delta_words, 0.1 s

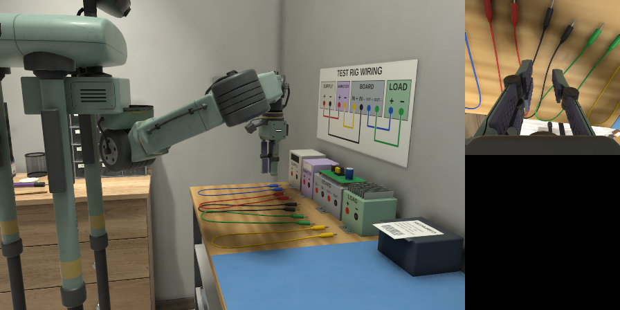R 118 248 1046, -1 100 -1, 35 -1 -94, 26. Base. Camera 1194, 0 19 98, 100 0 0

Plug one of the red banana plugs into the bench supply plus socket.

R right 14 down 14 away 49 ccw 1 tipright 1 B500500500
